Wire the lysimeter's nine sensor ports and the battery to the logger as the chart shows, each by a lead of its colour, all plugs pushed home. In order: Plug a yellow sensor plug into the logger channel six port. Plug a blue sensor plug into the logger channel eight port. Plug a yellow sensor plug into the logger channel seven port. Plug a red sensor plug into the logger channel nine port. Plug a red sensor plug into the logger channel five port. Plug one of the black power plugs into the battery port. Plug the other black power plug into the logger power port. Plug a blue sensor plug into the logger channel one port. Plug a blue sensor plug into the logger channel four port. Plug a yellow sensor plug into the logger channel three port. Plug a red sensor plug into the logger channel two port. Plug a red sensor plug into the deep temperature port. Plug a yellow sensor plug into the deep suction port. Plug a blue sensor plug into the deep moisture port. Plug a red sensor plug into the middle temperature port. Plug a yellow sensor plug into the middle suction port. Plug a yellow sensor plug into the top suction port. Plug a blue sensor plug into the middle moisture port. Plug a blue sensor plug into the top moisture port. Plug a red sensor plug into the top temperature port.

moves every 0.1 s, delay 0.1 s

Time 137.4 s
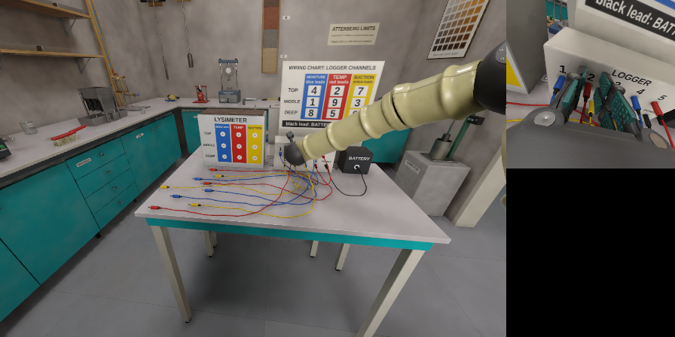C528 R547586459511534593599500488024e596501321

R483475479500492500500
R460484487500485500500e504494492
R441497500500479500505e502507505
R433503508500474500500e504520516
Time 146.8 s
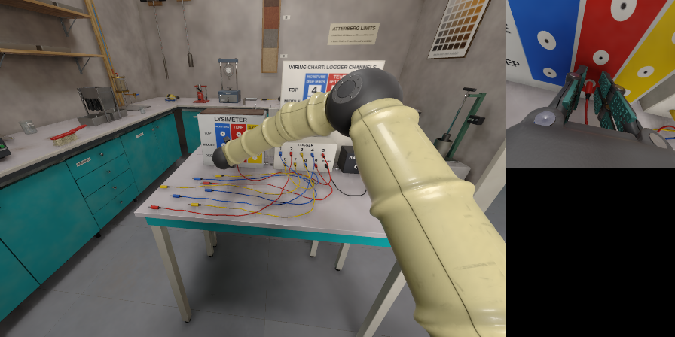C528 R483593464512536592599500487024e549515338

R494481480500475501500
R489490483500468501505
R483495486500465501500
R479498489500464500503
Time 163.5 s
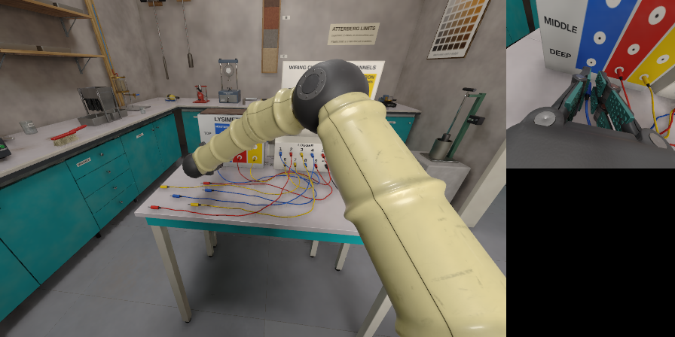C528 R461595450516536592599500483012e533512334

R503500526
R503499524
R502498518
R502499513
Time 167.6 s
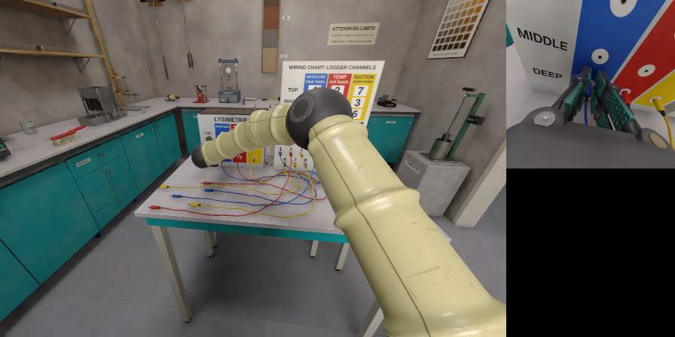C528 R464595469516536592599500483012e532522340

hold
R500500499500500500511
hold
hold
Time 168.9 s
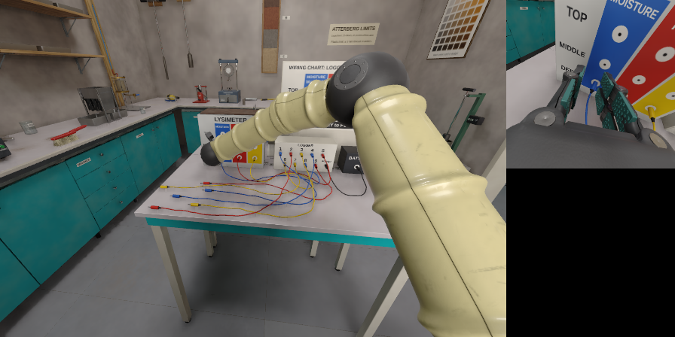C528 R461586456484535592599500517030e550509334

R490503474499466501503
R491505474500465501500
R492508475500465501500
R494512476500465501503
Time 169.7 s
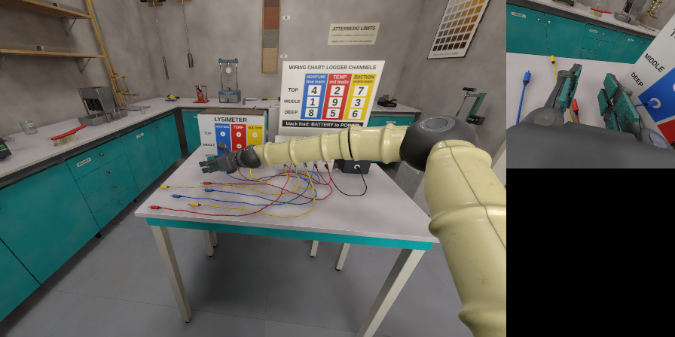C528 R454593434415535540542500591041e595537343

R495514497
R495509501
R497504501500499500500
hold
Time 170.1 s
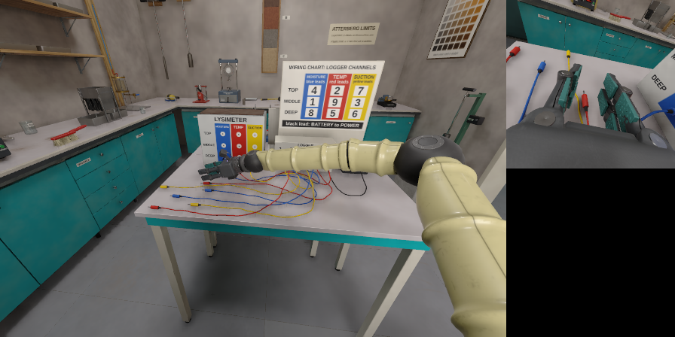C528 R453599431410534528530500595041e597546345

hold
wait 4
R501500500
hold
hold
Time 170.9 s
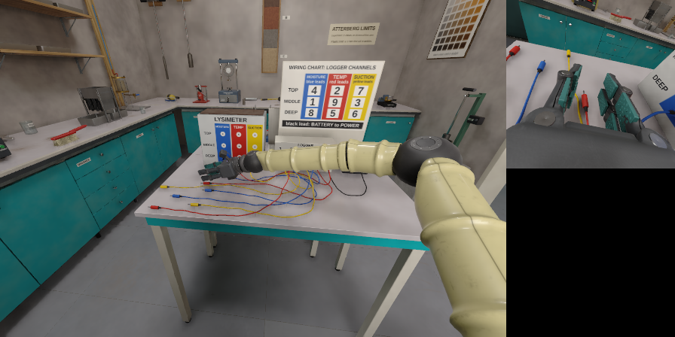C528 R453599432410534528530500596041e596547346

hold
R500509501500500500486
R501517502500501500500
R501519502
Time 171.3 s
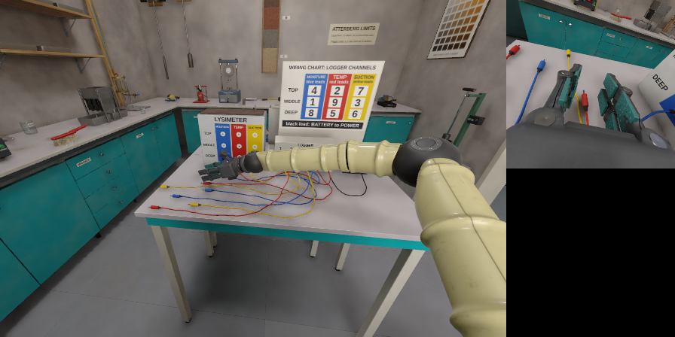C528 R453600432410535528530500596040e597548346

R500514501
R499508499
R499503500
hold
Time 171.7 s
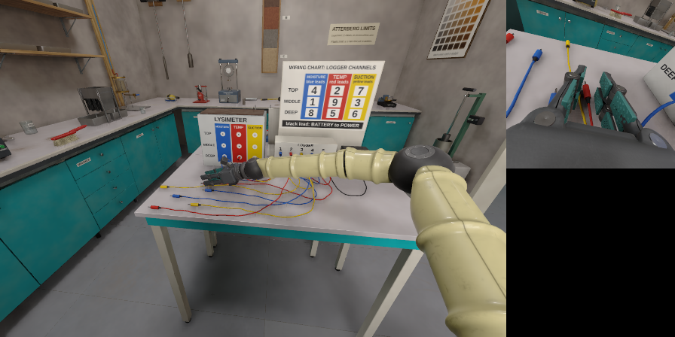C528 R453607432411534529531500595027e597553347

hold
R500500499500500500473
hold
hold
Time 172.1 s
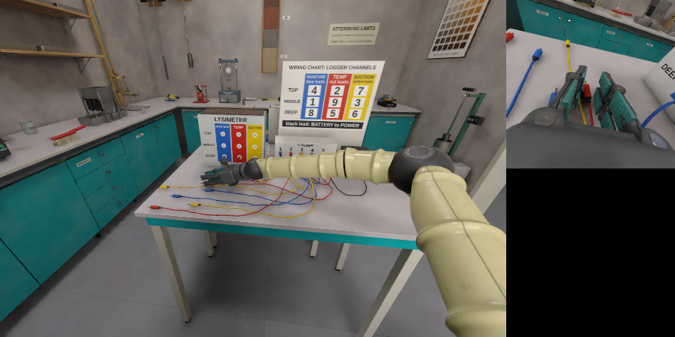C528 R453607432411534529531500595017e597553347

hold
hold
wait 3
R500485499500505500500
R501471498500511500500
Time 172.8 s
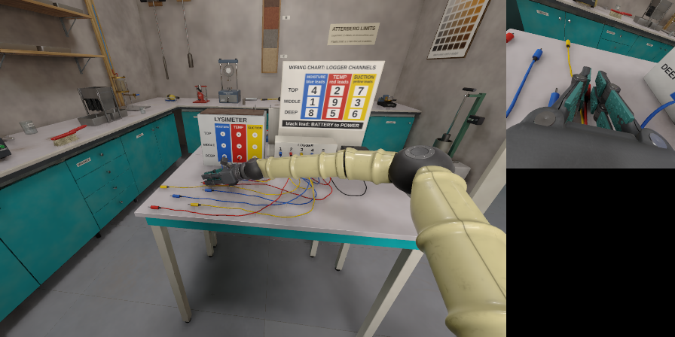C528 R453607432411534529531500595012e597553347

R503463499500521499500
R507465502500529499500
R512469505500532499500e474430477
R516472507500534499500
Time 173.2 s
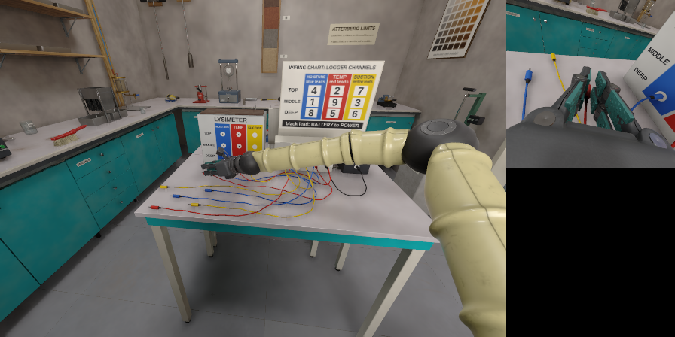C528 R455593432422534552556501583012e595533341

R518475509500534499500
R521479511500534498500
R523480512500535498500
R524481512500535499500
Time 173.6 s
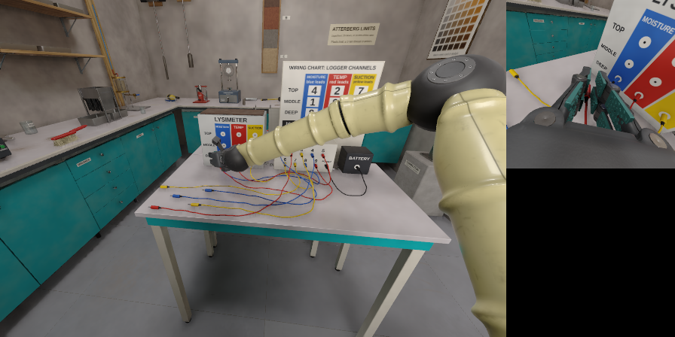C528 R462582436455535582588501548012e578508332

R526483513500535499500e445473483
R528488515500533499500e450485489
R527498516500527499500e464498498
R524509516500519499500e477508506
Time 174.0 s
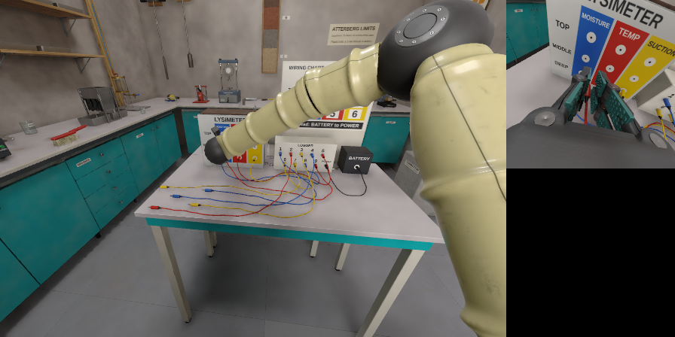C528 R473575442499535594600501501012e557496325

R516512515500510500500
R507510511500504500500
R502505506
R500501502
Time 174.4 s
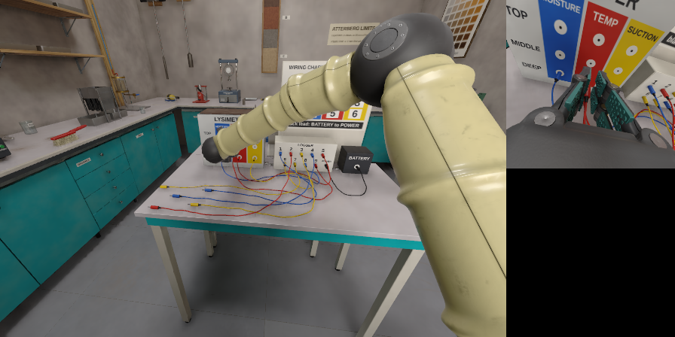C528 R481579448516536592599500483012e551500327

hold
hold
hold
R502499511
R503498522
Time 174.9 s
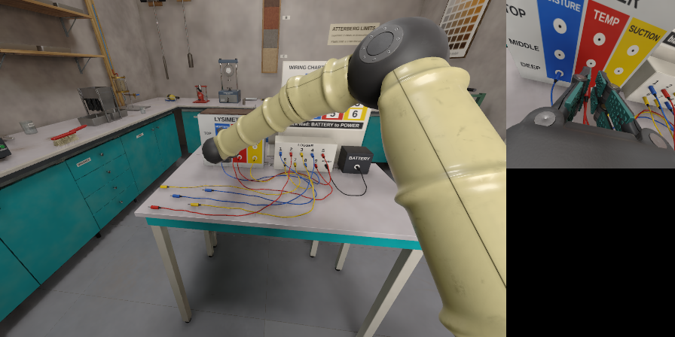C528 R481580448516536592598500483012e551500328

R504498527
R503498524
R502498518
R502499513
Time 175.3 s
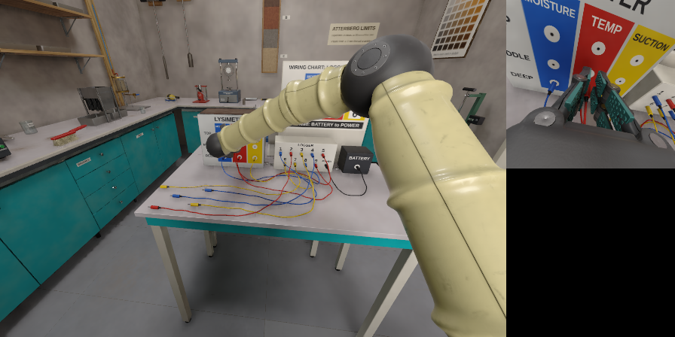C528 R482579458516536592598500482012e551505331

R501499510
R501499507
R501500505
R501500504500499500500
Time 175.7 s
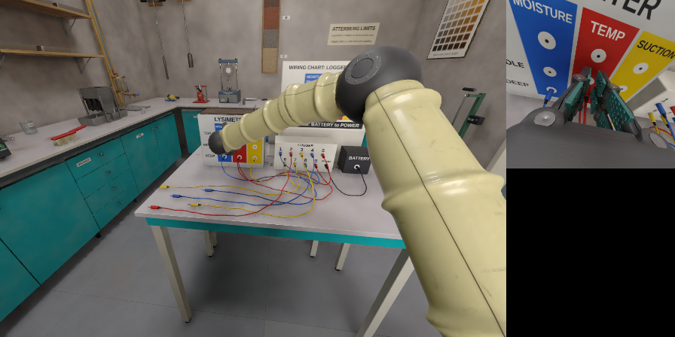C528 R483579463516536592598500483012e550508333

R500500503
hold
hold
R501500506
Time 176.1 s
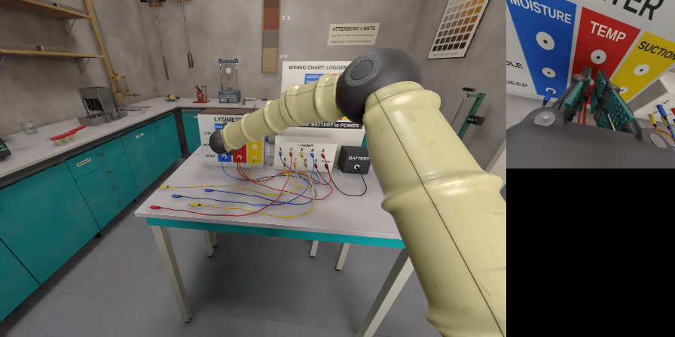C528 R483579464516536592599500483012e551508334

R502500510502499500500
R503501512503499500500
R504501513504499500500e496505503
R504501512504500499500e495504502
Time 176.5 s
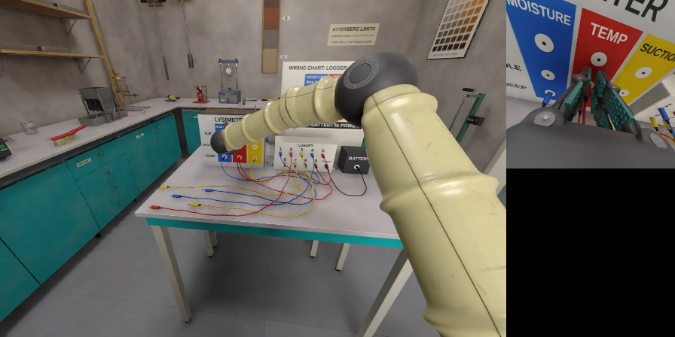C528 R483579467514535593599500485012e551509335

R503500509504501499500
hold
R503500508
R501500504502501500500
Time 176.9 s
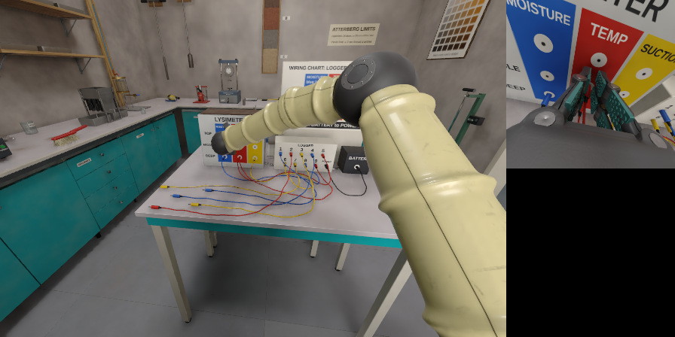C528 R484579467514534593599500485012e550509335

R499499500501502500500
R499499499
R499499499500501500500
hold
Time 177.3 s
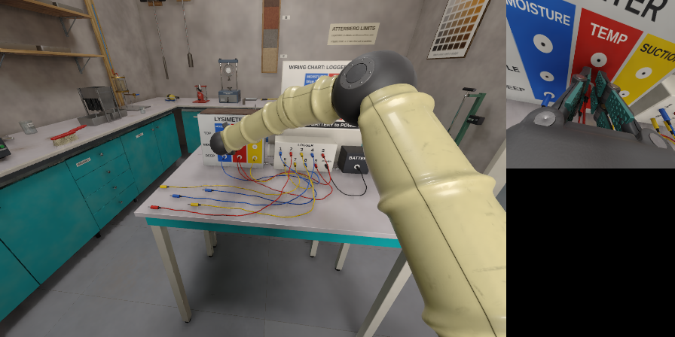C528 R483579466516533593599500483012e550509334

hold
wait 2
R500500499500500500511
hold
hold
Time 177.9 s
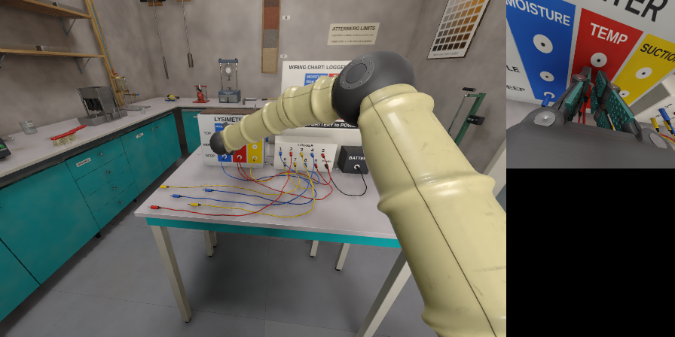C528 R483579466516534593599500483012e550509334

hold
R499492494500499500500
R498479483500497500500
R492476467500491500503
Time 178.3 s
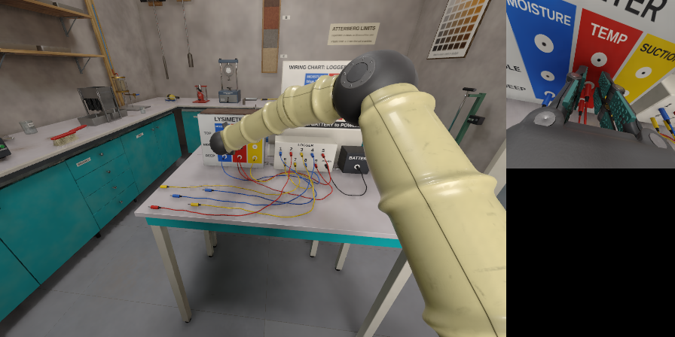C528 R483578465515534593599500484023e550508333

R483488452500481500500
R475503444499472500507
R472511442499467500500
R471513443499465500504
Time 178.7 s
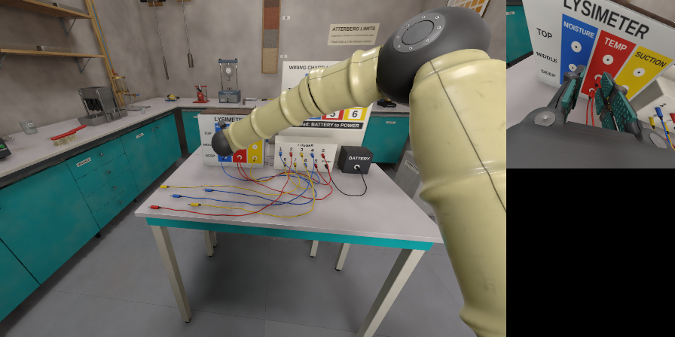C528 R476572447491533594600500509030e564497326

R471515445499464500500e560518503
R471515445499464500504
R472516444499463500500
R473521444499464501500
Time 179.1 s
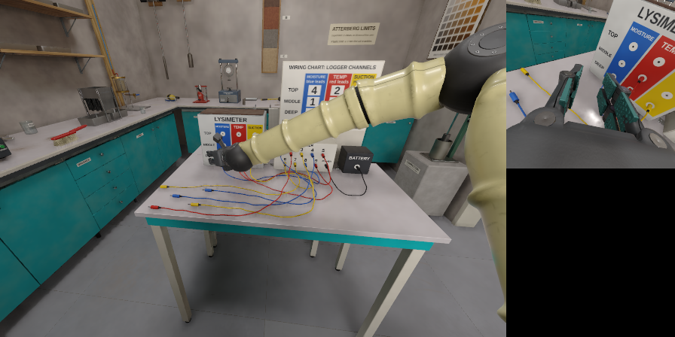C528 R463578422447534578582499557039e587503326

R476530446499465501500
R480536452499470501500
R486536462499478501500
R490529475500487501500
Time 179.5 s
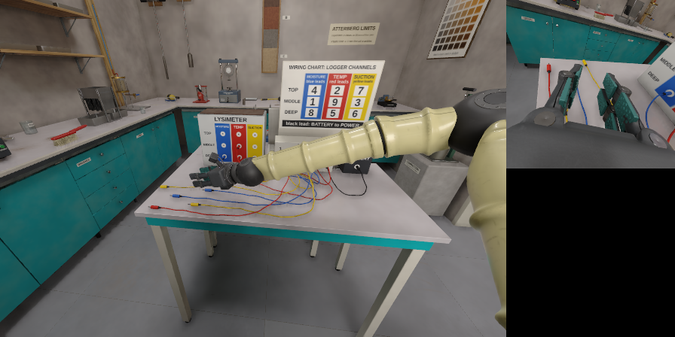C528 R453589400417534544547500588039e605525334

R492520491500494500500
R494512500
hold
hold
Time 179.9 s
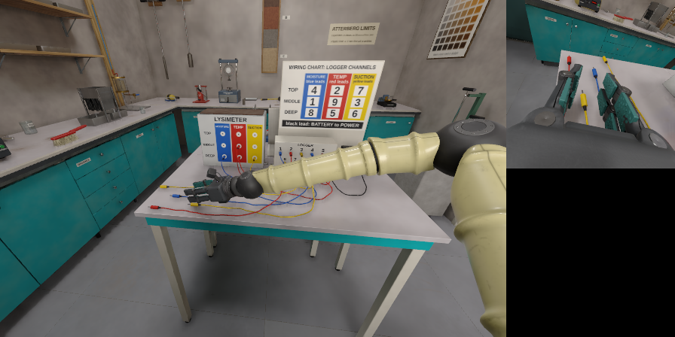C528 R450598394413534535537500593039e606536338

hold
hold
R499511501500499500489
R499520501
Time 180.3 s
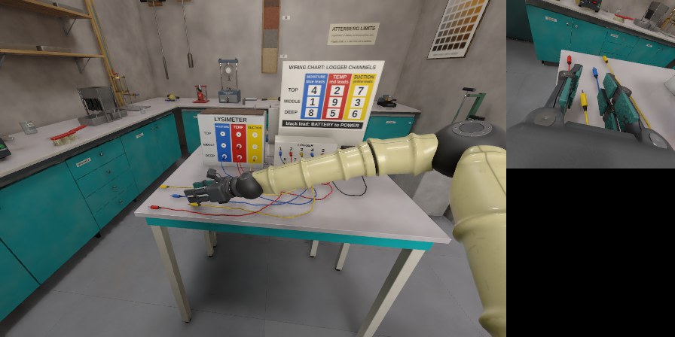C528 R450599394413534534537500593039e606536338

R500521501
R500516500
R500510499
R500507500500499500500
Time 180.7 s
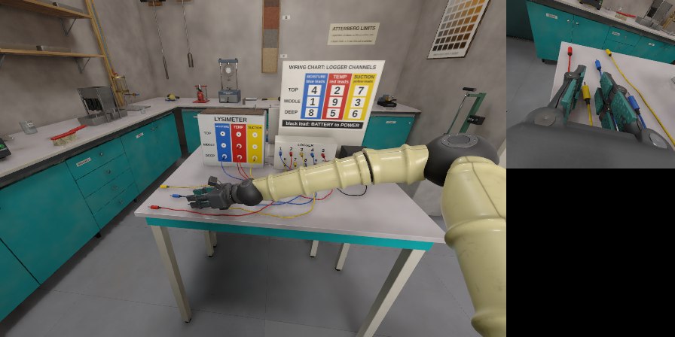C528 R450607394412534534536500593028e607544341

hold
hold
R499502500
R499502500500500500490
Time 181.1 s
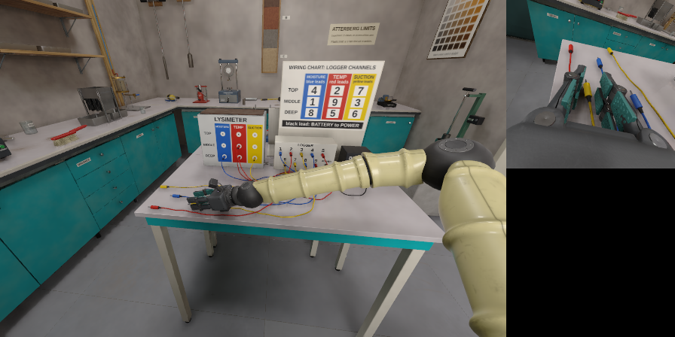C528 R450608394412534533535500594028e607546342

R499502500500500500490
R499502500499500500490
R500502500500500500482
hold
